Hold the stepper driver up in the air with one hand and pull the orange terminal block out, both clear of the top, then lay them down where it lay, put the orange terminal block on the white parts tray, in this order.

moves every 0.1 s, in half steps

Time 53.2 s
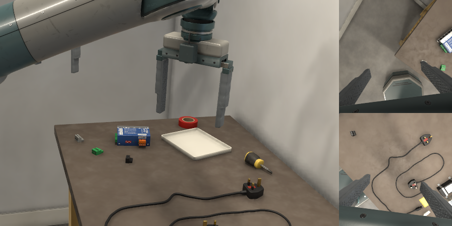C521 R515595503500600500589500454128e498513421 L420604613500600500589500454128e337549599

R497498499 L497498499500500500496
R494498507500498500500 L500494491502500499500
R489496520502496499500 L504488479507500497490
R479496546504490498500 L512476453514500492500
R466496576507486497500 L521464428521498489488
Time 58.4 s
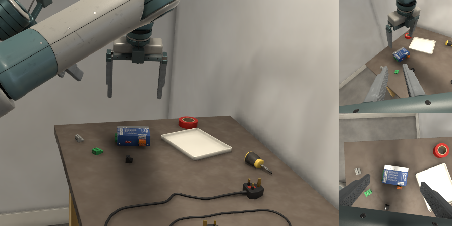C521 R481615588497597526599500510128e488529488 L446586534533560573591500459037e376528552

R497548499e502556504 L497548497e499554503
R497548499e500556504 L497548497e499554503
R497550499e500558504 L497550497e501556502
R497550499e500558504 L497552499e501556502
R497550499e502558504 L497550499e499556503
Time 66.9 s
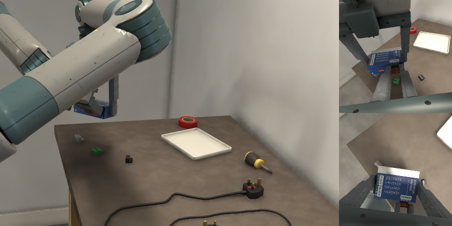C521 R455621573503600507591500459101e486546490 L457616560533560573591500459020e371550560

L485492470
L485492470
L488494473
L492494486
hold
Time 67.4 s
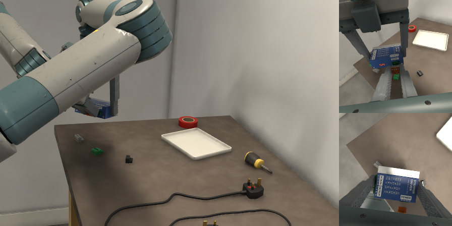C521 R456621573504600508591500459101e486546489 L455615555533560573591500459020e371549559

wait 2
L497498499
hold
R501500502500498500500 L501502502
R510506507502492499500 L507510506
R524520520505484498500 L518526516
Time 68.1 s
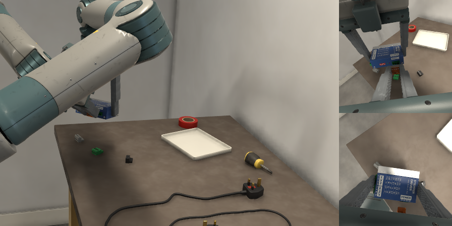C521 R457621574504600509592500462101e486546490 L456616556532560573591500459020e372549559

R543534534509474496500 L534544527e521534502
R559548544512464497500 L547558536
R568554551514458496500 L553570542
R572558554515454495500 L555574546
R571558558516454497500 L555576546
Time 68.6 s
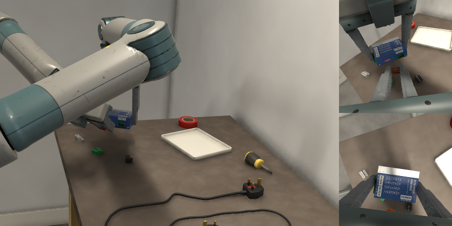C521 R470633584502598518599500488101e491556490 L466630564532560573591501460020e377559559

R565558553516458497500e520552506 L551572541
R554554544514464498500e515544509 L544566535e525576507
R538550531510474498500 L531558526e520576511
R521544519506484499500 L517550514
R508536509 L507540506
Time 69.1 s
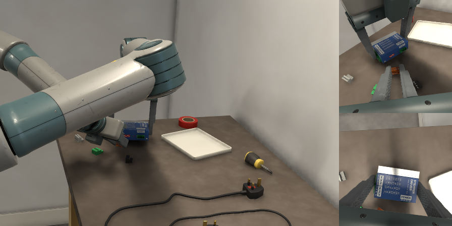C521 R480644592497597525600500510101e495565492 L474643571532560573591500459020e382573561

R501530502 L501532502e506544508
R499518498502500499500 L497522499
hold
hold
hold
hold
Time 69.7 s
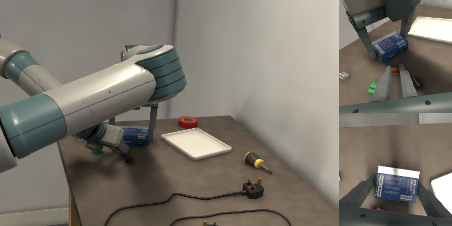C521 R480648592497597526599500510101e495567492 L474647571533560573591500459020e383578562

R497498499500500500525 L497498499500500500517
hold
hold
hold
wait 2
R497488499 L495490493
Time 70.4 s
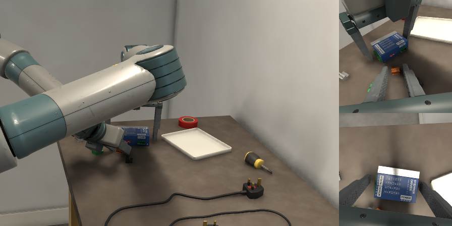C521 R480648592497597526599500510126e495567492 L474647571532560573591500459037e383579562

R497474499 L492480486
R497452497500502500500 L486462473
R494438492499506498500 L481446461
R491438480497514499500 L475424448
R487452466496522500500 L470406441e493442484
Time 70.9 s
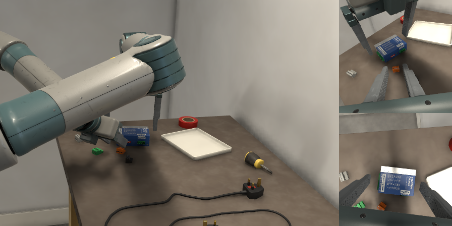C521 R479638590499597525600500505126e494563490 L471637564533560573591500459037e382573561

R485472452492532501500 L467390436e492432477
R486488443489538500470 L468382433500500500540e490426472
R483498437489542500500 L469380435500498500540e491430469
R481500436489544500460 L471388439500498500540e493448475
R481502436490542502471 L476410451500500500540e496466482
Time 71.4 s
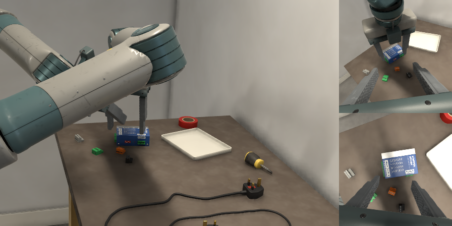C521 R477637579504598519598500480081e494556485 L466616552533560573591500459088e380559556

R481502443490540502460 L482436464500500500540
R486502454493530503470 L489462481
R488502468495522502500
R494500481496512502500
R496498491
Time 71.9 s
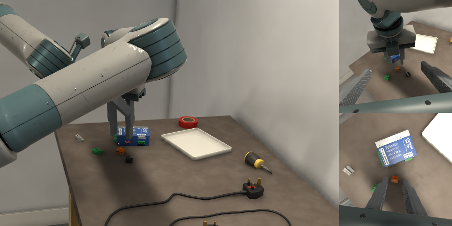C521 R474637570506599513591500459037e494553482 L464608547533560573591500459128e379555554

hold
L496498500
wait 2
R497504499
R496512500500502500500
R495526498500504500500
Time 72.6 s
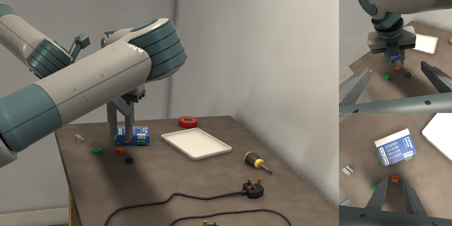C521 R474639570506599513591500459037e494553482 L464608547533560573591500459128e379555554

R495536498500506500500
R495544498500506500500
R495544498500506500500
R495538498
R495526498500504500500
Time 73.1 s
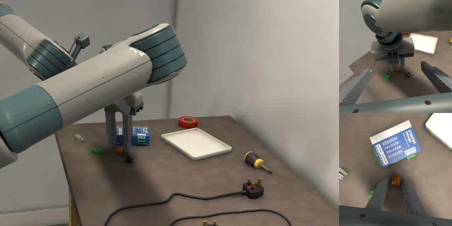C521 R474647570506599512589500455037e494556484 L464608547533560573591500459128e379555554

hold
R497504499
hold
R497498499500500500463
hold
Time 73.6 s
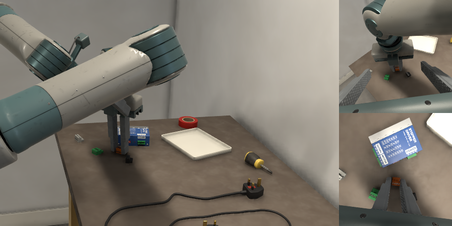C521 R473649570506599512589500454020e494556484 L464608547533560573591500459128e379555554

hold
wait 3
R499486498
R499472498
R502446499e497488493
R507426501e495482489
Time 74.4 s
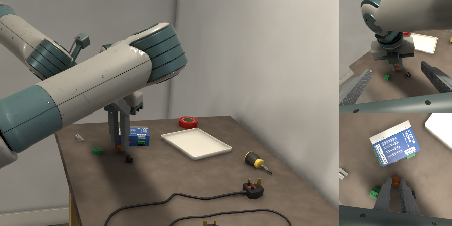C521 R474646570506599512589500454019e494555483 L464608547533560573591500459128e379555554

R527418508e497484488
R552424514
R584440522
R606458528
R621482532
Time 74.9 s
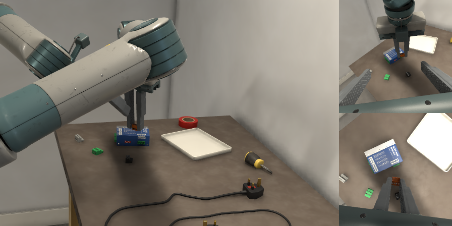C521 R484632573506599512589501454019e494553481 L464608547533560573591500459128e379555554

R626502534
R628520533
R628532533
R618540531
R606542528 L497498499
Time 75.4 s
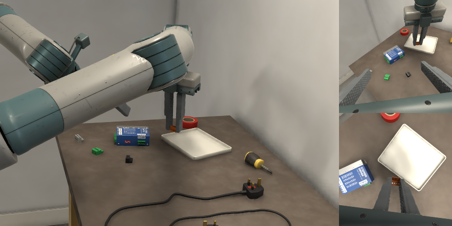C521 R510634580505599512589501454019e495561489 L464608547533560573591500459128e379555554

R579544520
R551544512e497536532
R525544507e494520522
R508540503e494508516
R500532500e495506513
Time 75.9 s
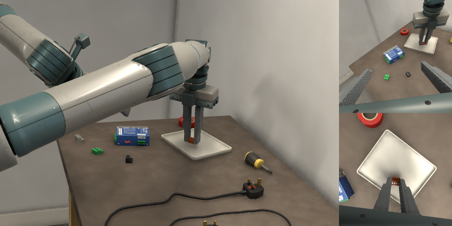C521 R524645584506599512589500454019e494567494 L464608547533560573591500459128e379555554

R497522499e496506511
hold
hold
R497498499
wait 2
R497498499500500500518
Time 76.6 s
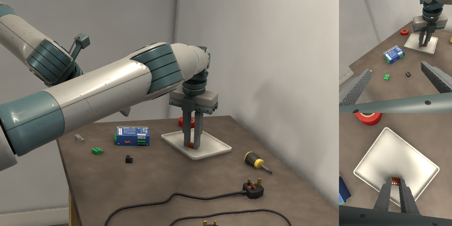C521 R524648583506599512589500454019e494567495 L464608547533560573591500459128e379555554

hold
hold
hold
R497492499
R497482499
R495464498
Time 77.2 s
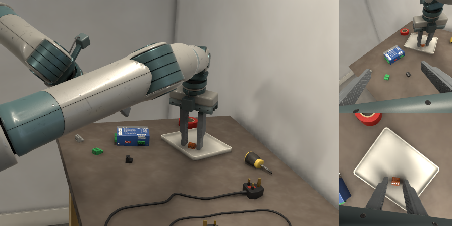C521 R525647584506599512589500454037e493567495 L464608547533560573591500459128e379555554

R493440494
R489414490
R484394483
R479384477499500498540
R475384474499500498540
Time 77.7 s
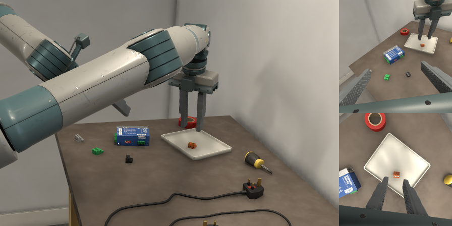C521 R523630581506599513589500454039e492559491 L464608547533560573591500459128e379555554

R476400476500500500540
R481424482500500500540
R488452488500500500540
R493474494498500501520
hold
